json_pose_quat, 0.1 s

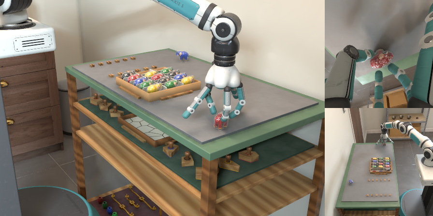R 458 -612 55, 0 0 -100, 13 -99 0, 42, tips 0 -29 146, 113 -37 129, 17 23 147, -17 23 147, -112 -36 130. Base. Camera -307 -1413 522, 53 76 -38, 82 -57 0
{"arm": {"position": [0.458, -0.612, 0.055], "rotation": [0.001, -0.998, -0.063, 0.001], "gripper": 0.042, "thumb": [0.000, -0.029, 0.146], "index": [0.113, -0.037, 0.129], "middle": [0.017, 0.023, 0.147], "ring": [-0.017, 0.023, 0.147], "little": [-0.112, -0.036, 0.130]}, "base": [0.000, 0.000, 0.000]}

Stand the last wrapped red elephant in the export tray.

{"arm": {"position": [0.457, -0.612, 0.047], "rotation": [0.000, -0.998, -0.063, 0.000], "gripper": 0.041, "little": [-0.113, -0.037, 0.129]}}
